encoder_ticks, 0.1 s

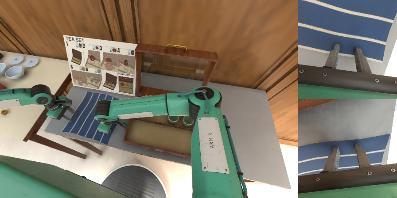R joints 77 -4 -106 100 -108 69 16, 363 181 815, -1 16 -99, -100 -5 1, 35. L joints 65 90 -98 126 78 -58 -50, 350 416 815, 0 -17 -99, -100 -6 1, 34. Torso joints 641. Base. Camera 193 -109 1507, 49 19 -85, 32 -95 -2
2925,2001,838,3188,818,2830,2226,35,2784,3074,938,3483,2930,1390,1479,34,641,0,0,2048

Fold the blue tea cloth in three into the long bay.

2921,2001,835,3184,818,2827,2223,35,2784,3072,937,3481,2931,1391,1478,34,641,0,0,2048
